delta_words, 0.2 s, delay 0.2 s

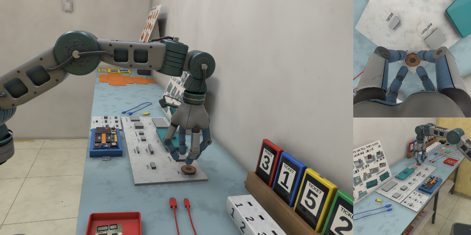R 63 325 650, -1 100 0, 96 1 27, 38, tips 0 -29 158, 28 0 158, 0 28 158, -28 0 158. Camera 389, 3 31 95, 99 -11 0

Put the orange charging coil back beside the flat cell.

R right 14 down 6 near 6 tipright 1 close 1t500501500i500500500m500500500r500500500
